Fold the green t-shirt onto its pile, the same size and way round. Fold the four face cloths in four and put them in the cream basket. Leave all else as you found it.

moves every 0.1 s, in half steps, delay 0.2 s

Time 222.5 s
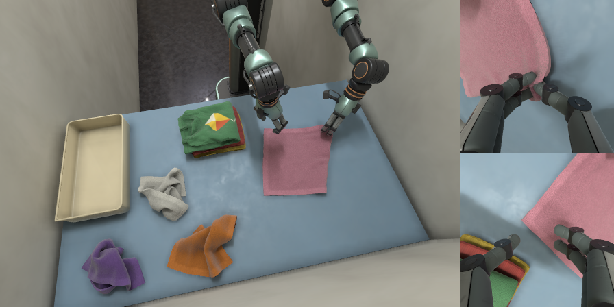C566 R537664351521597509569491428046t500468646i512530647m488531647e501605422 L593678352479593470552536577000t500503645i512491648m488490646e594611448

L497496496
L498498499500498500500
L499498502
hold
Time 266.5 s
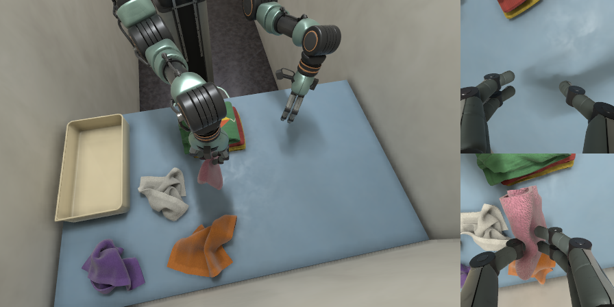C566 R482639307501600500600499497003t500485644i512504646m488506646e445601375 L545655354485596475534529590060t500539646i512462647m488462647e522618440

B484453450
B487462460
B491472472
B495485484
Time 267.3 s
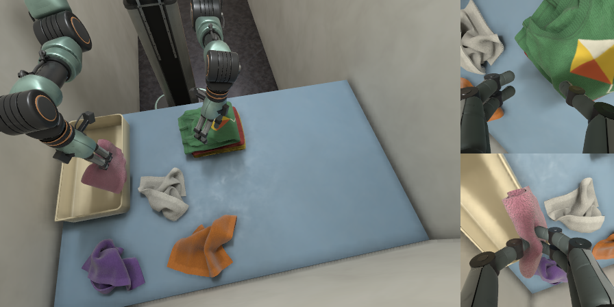C566 R414639305502600500597498474003t500485644i512504646m488506646e394600380 L486655337480596479553528580060t500539646i512462647m488462647e483618425

hold
hold
hold
hold
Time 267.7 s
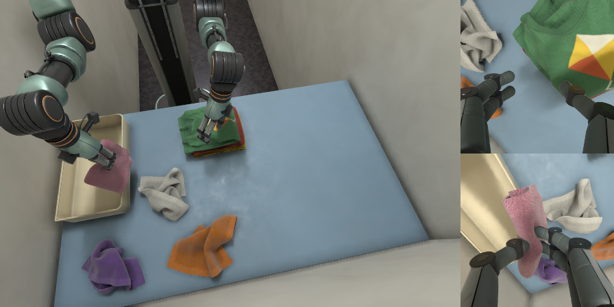C566 R415639305501600500597499475003t500485644i512504646m488506646e394600379 L487655337480596479553529580060t500539646i512462647m488462647e484618425

hold
hold
hold
hold
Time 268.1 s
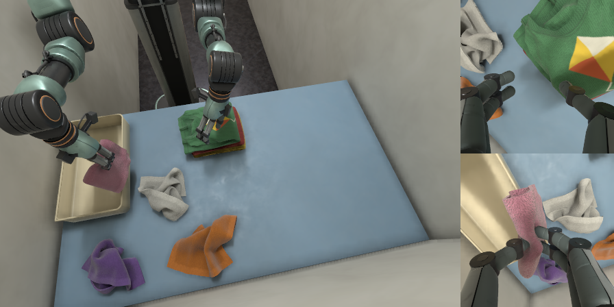C566 R415639305501600500597499475003t500485644i512504646m488506646e394600379 L487655337480596479553529580060t500539646i512462647m488462647e483618425

hold
R488498493500516500500
R477498483500532500500
R471498477500538500500
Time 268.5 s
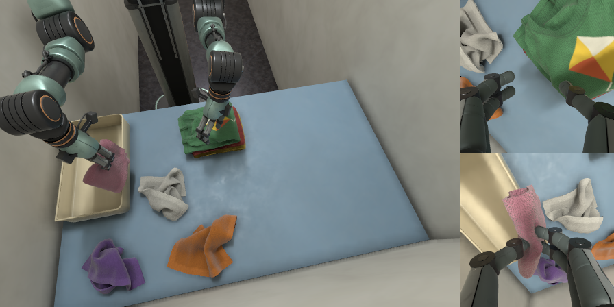C566 R415639305501600500597499475003t500485644i512504646m488506646e394600379 L487655337480596479553529580060t500539646i512462647m488462647e484618425

R470498479500538500500
R470498479500538500500
R472496480500538500500
R470496479500540500500
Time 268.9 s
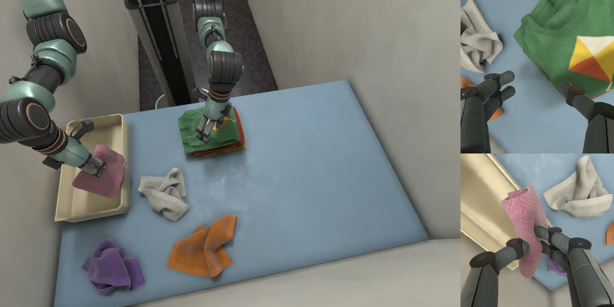C566 R410639300501600500587499451003t500485644i512504646m488505646e390599376 L487655337480596479553529580060t500539646i512462647m488462647e484618425

R470498479499540502500
R473498478499538502500
R473498478500538500500
R472496480500538500500
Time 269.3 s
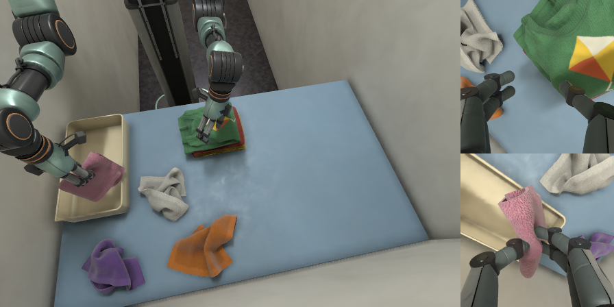C566 R404639295501600500570499429003t500485644i512504645m488505646e386596372 L487655337480596479553529580060t500539646i512462647m488462647e484618425

R470496479500538500500
R472498480498538499500
R472498480500538500500
R472496480500538500500
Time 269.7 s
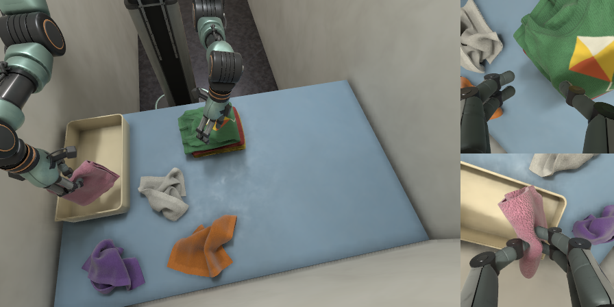C566 R398639290500600500548500412003t500485644i512503645m488505646e383592368 L487655337480596479553529580060t500539646i512462647m488462647e484618425

R474496481499536502500
R483498489499524502500
hold
hold
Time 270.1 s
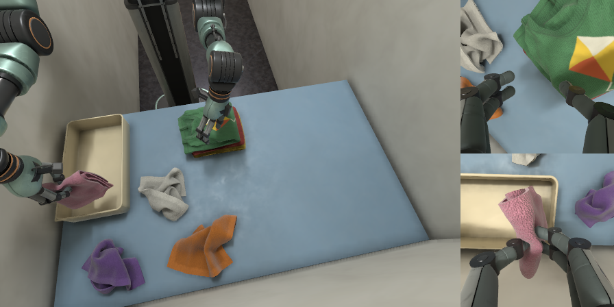C566 R392639285500600500523500403002t500485644i512503645m488505646e380587364 L487655337480596479553529580060t500539646i512462647m488462647e484618425

hold
hold
hold
hold
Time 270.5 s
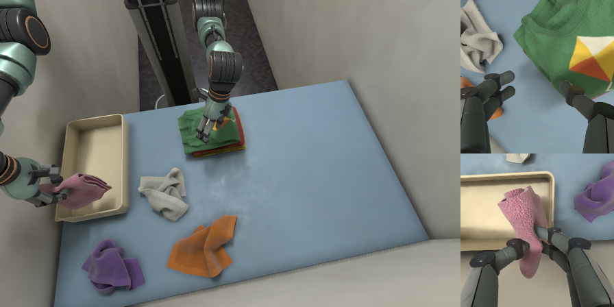C566 R391639285500600500519500402002t500485644i512503645m488505646e379587364 L487655337480596479553529580060t500539646i512462647m488462647e484618425

hold
hold
hold
hold
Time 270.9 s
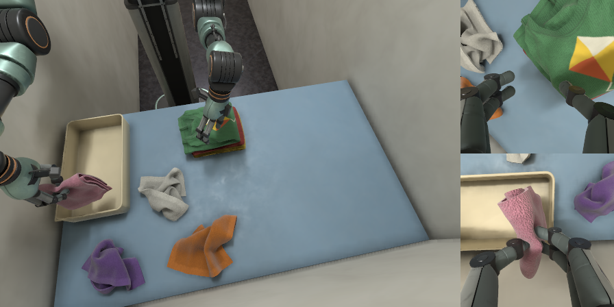C566 R391639285500600500519500402002t500485644i512503645m488505646e379587364 L487655337480596479553529580060t500539646i512462647m488462647e484618425

hold
hold
hold
hold
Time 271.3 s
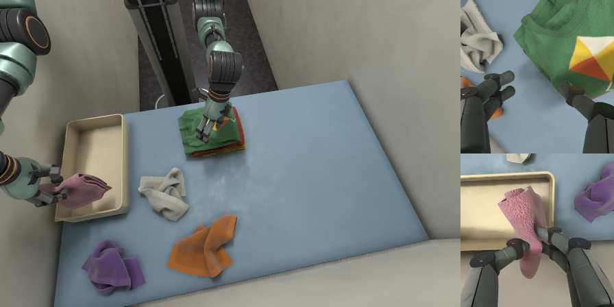C566 R391639285500600500519500402002t500485644i512503645m488505646e379587364 L487655337480596479553529580060t500539646i512462647m488462647e484618425

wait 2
R498520504498502499500
R498542504495502497500
R500552504494500499500
R501546503494500499500
R501542503492500498500
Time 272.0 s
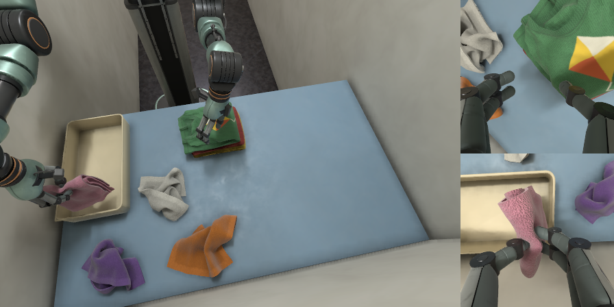C566 R391644285501600498519498402002t500485644i512503645m488505646e379588365 L487655337480596479553529580060t500539646i512462647m488462647e484618425

R500538504492500498500
R498534508492500498500
R498528512490502497500
R496526520489502499500
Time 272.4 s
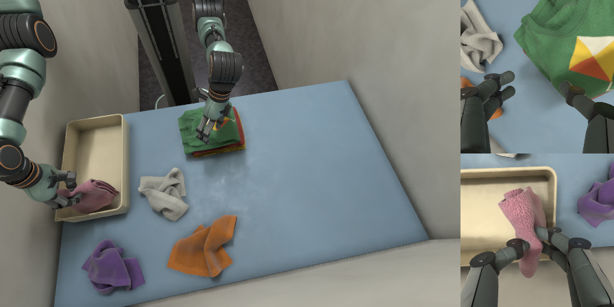C566 R391654285502600494520493402002t500485644i512504645m488505646e378592368 L487655337480596479553529580060t500539646i512462647m488462647e484618425

R495526527489500499500
R495524529490500497500
R494524531490500497500
R493526533490500497500
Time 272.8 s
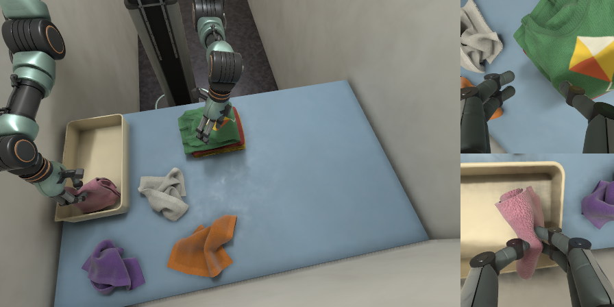C566 R391660288503599487519486403002t500485644i512504646m488505646e377600375 L487655337480596479553529580060t500539646i512462647m488462647e484618425

R492530535490500497500
R494530536488502498500
R494528536488502498500
R494526536489500496500
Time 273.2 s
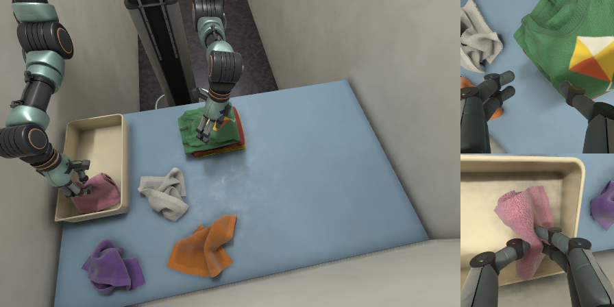C566 R389666294505598480519479404002t500485644i512504646m488505646e374609385 L487655337480596479553529580060t500539646i512462647m488462647e484618425

R494526536489500496500
R494524531489500496500
R495522529490500497500
R495518527492500498500
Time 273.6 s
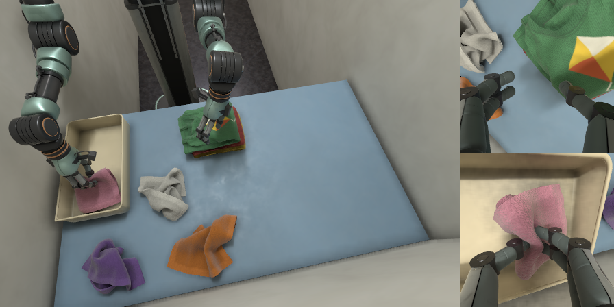C566 R388672301507596471518470406002t500486643i512504646m488505646e370616397 L487655337480596479553529580060t500539646i512462647m488462647e484618425

R495518527492500498500
R495516525492500498500
R495516525492500498500
R496514523492502498500
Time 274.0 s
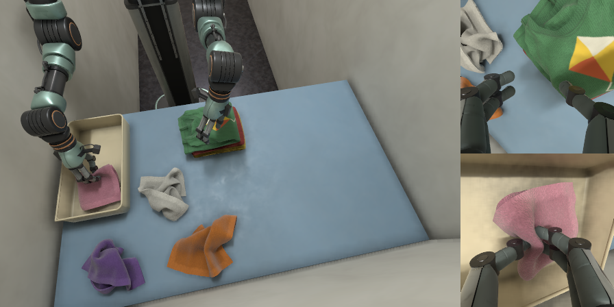C566 R387677306509593465518464408002t500486643i512504646m488505646e368619405 L487655337480596479553529580060t500539646i512462647m488462647e484618425

R496512520492502498500
R498504512494500499500
hold
hold
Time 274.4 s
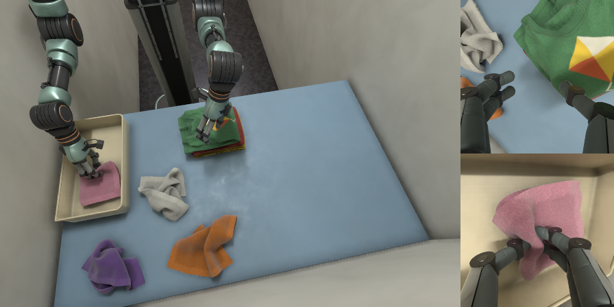C566 R386680311510591460517459410002t500486643i512504646m488505646e366621413 L487655337480596479553529580060t500539646i512462647m488462647e484618425

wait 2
Rt500525487i500480488
R501500503t500516492i500490493m500489493
Rt500497499i500511499m500509499
Rt500484502i500523501m500523501
Rt500481503i500526501m500525501
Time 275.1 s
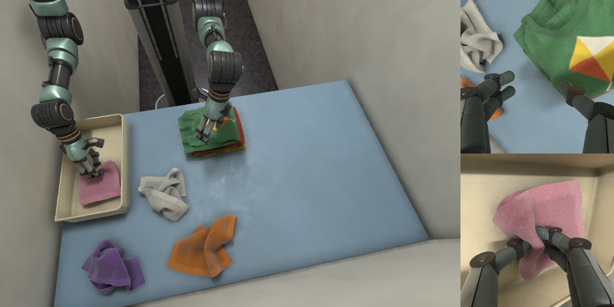C566 R386680311511591459517458411003t500486643i512505646m488506646e366621414 L487655337480596479553529580060t500539646i512462647m488462647e484618425

Rt500481503i500523501m500523501
Rt500492501i500511500m500510500
Ri500502500m500502500
hold
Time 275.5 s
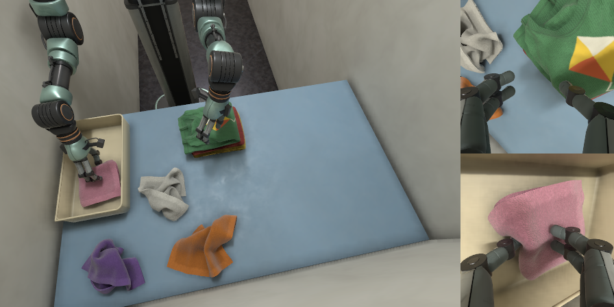C566 R386681311511591459517458411042t500469646i512529647m488529647e366621414 L487655337480596479553529580060t500539646i512462647m488462647e484618425

hold
R499496502
R500496504
R500496504
R500496504
